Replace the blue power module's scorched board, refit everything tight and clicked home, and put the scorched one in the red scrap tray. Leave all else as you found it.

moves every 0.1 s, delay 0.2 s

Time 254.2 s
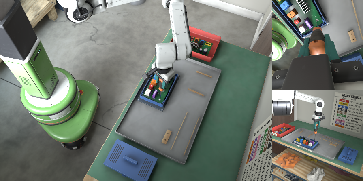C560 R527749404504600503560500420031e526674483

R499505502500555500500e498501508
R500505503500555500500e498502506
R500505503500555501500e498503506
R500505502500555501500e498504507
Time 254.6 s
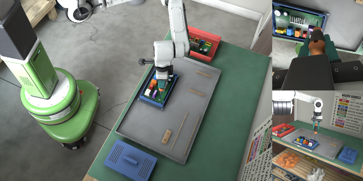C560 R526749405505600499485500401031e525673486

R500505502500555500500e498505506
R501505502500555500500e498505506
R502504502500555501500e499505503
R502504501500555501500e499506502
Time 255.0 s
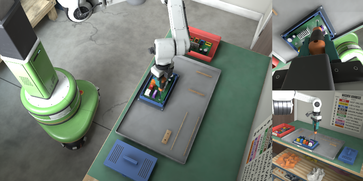C560 R527749406503600496419500441031e524673489

R501504501500555500500e500505500
R501504501500555500500e500506500
R502504500501555500500e502504496
R502504500501555500500e502505496
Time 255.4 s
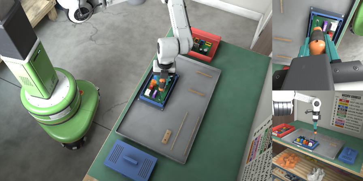C560 R527749406500600495401500515031e524675490

R501504499500552500500e502502496
R500504500500533500500e501503498
R500504500501514500500
hold
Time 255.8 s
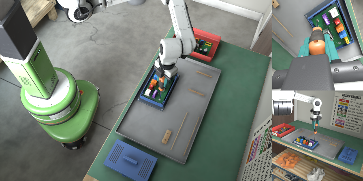C560 R528749406496600497439500579031e524676489

hold
hold
R500504500500520500500
R500504500500539500500e502502494
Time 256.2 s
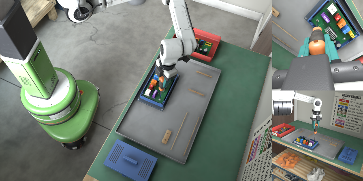C560 R529749406496600497449500586031e525676488

R500504499500549500500
R500504499500550500500
R500504498501550500500e502503492
R500504498500547499500e502500493
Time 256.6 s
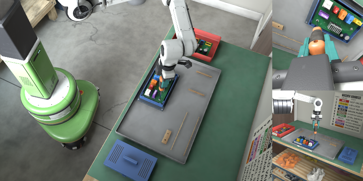C560 R529749406495600499489500599031e525676487

R500504499500532499500
hold
hold
hold
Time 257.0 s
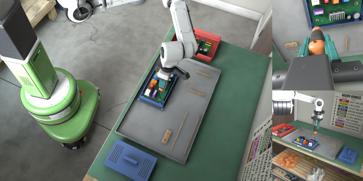C560 R529749405496600502545500589032e526676485

Re500507501
Re500514502
hold
Re499522501
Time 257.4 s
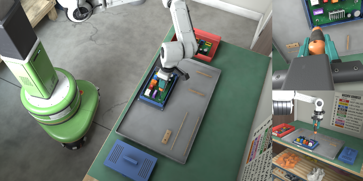C560 R529749405496600502547500588032e526677485

R499499501500502500500
R499491501500500500500
R500478502500498500500
R500465503501495500500
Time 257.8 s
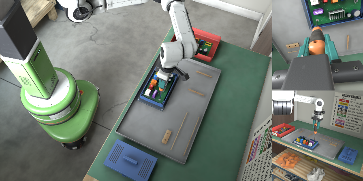C560 R529749405496600502547500588032e525683486

R501474505501485500500
R501489506501473500500
R501497508502467499500e498496505
R501499509502465499500
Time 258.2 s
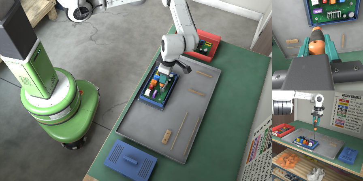C560 R529740406496600502537500593032e525678487

R502499509502465499500e497494508
R502501509501465499500e497497507
R501499509501466498500e496502508
R501499509501466498500e497507509
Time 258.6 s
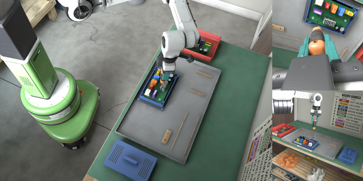C560 R530739410496600502488497599032e524677490

R502501509502465499500e497507508
R502498509502465499500
R501500510501465499500
R501499509501466499500e496514508
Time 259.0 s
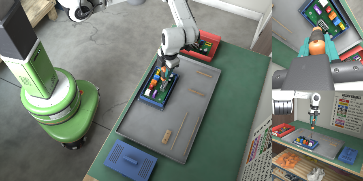C560 R531739413497600502442496581032e522678494

R501500509501466499500e496516508
R502500509501465499500e496516506
R502499509501465498500e496508507
R501500509501465498500e496503507
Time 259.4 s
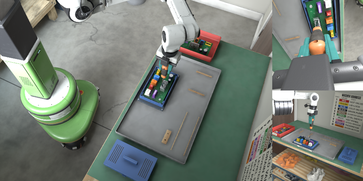C560 R531739417497600503410496543032e521683497

R501500509501465498500e496507506
R501500509501466499500e495512508
R502500509501466499500e496508506
R502499509501465499500e496503507
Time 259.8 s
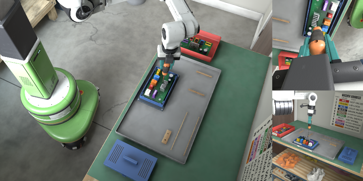C560 R532739421499600503400499492032e519686501

R502499509501465498500e496502507
R501499509500465498500e495501508
R501500510500466498500
R501499510500466499500
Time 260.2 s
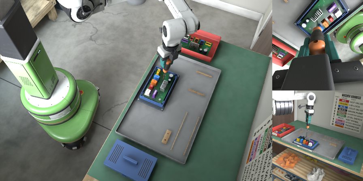C560 R533739425499600504417501445032e517688503

R502499509501465499500
R502500509501465499500e496501506
R502500509500465498500e495500507
R501499509500465498500
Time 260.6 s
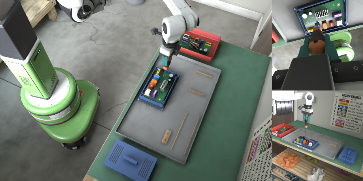C560 R533739429499600504454503411032e515690507

R501499509500466498500
R501500509500466498500e495502506
R502500509500465498500e495495508
R502499509500465499500e495495508
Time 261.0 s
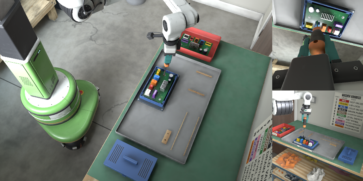C560 R534739433500600504503504400032e513691510

R501499509500465499500e495499507
R501500509500466498500e495501506
R501500509500466498500
R502499509500465498500
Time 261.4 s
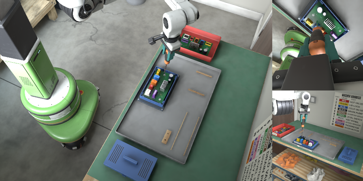C560 R535739437500600504552503414032e511690513

R501500508500465498500e495503506
R501503507500467498500e496495506
R501513505500478499500e496497506
R501521504500491500500e496501505
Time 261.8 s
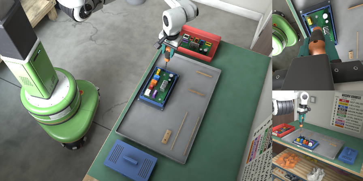C560 R535739440501600504587501450032e508691515

R500517502500498500500e497502504
R500507501e499501501
hold
hold
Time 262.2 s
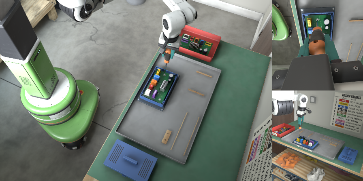C560 R536746442501600504595500469032e507691517

hold
R500502499499500500500
R500504499
R500506500
R499506500500504500500
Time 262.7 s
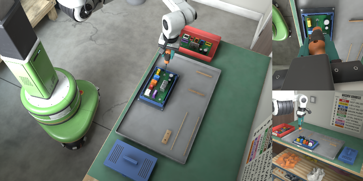C560 R536746442501600504595500469032e507691517

R499504500500522500500
R498502500500541500500e498494504
R498502501499552500500
R497502501499554501500e495502505
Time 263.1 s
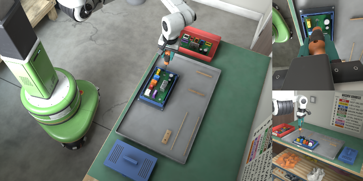C560 R536748442502600504590500457032e507692517

R497502501500554501500
R497502501500555500500
R498502502500555501500
R499502502500555501500
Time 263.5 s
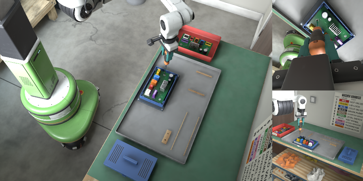C560 R535748443504600502536500407032e505691519

R499502502500554501500
R499501502500551501500e496507503
R499501501500533501500
hold
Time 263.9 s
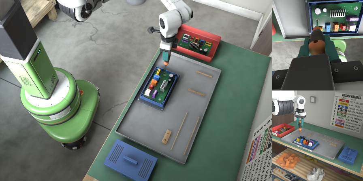C560 R535749443504600498459500409032e503690522

R499501500500502501500
hold
hold
R500501501500522501500
R501501502500543501500
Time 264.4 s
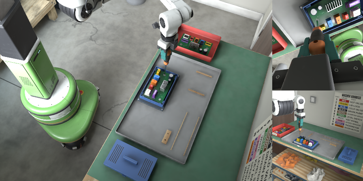C560 R535749444504600498435501424032e502692522

R502501502500553501500
R501501501501554500500
R501501501501554500500
R501502501501554500500
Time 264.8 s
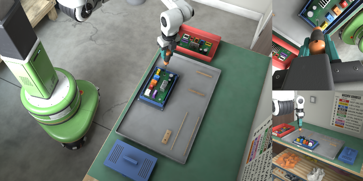C560 R535749444501600496407500464032e502691522

R502502500500554501500e502503498
R502502500501555500500
R501502499501555500500
R501502499500554500500e504502495
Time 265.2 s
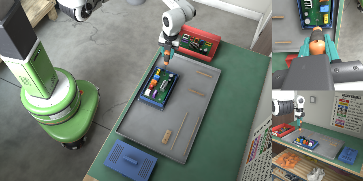C560 R536749444499600496408500540032e503691522

R501502499500554500500
R501502499500555500500
R500502498500555500500
R500501498501551500500e504503495
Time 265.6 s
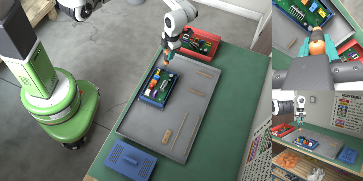C560 R537749444497600498464500593032e504691520

R500497499501532500500
R500493500500510501500
R500493501500489500500
R500497501500473500500
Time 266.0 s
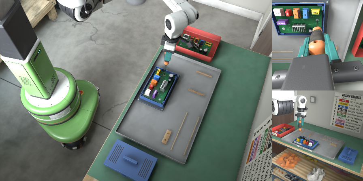C560 R537748443497600501529500596032e506691518

R499500501500458500500
R499500501500447500500e497497504
R499499502500443500500
R499499502500442500500
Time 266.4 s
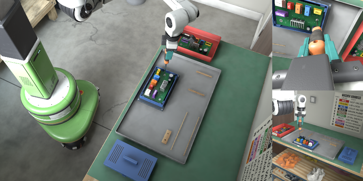C560 R537747444496600500495500600032e505692519

R498500501500442500500e495507504
R497499501501442500500
R497499500500442500500e497504502
R498500500500441500500
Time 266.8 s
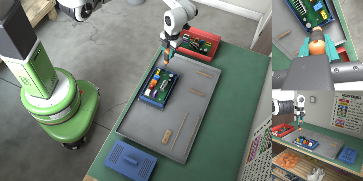C560 R536747444498600497422500563032e503693521

R498500500500441500500
R498499499500441500500
R498499498500442500500e500507498
R498500498500442500500
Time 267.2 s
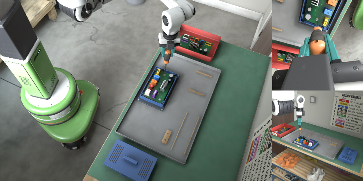C560 R535747445501600497401500483032e502696522

R499499498500442500500
R500499498500441500500e502509496
R500500498500441500500
R500500498500442500500
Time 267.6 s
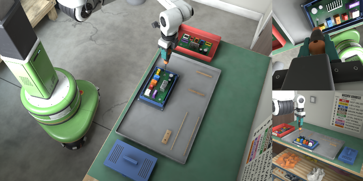C560 R535747444503600498448500415032e502700520

R500499498500443500500e503509493
R501499498500443500500e506490497
R501500498500443500500e507475502
R501500499500443500500e506476502
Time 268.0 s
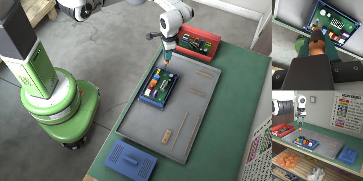C560 R535747443503600501529500404032e503704518

R501499500500450500500
R501499500500461500500
R501501500500477500500
R501501500500491499500
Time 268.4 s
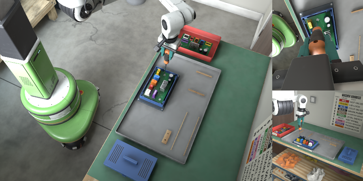C560 R535747443501600503589500454032e506697517

R500504500
R499506500
R499505500
hold
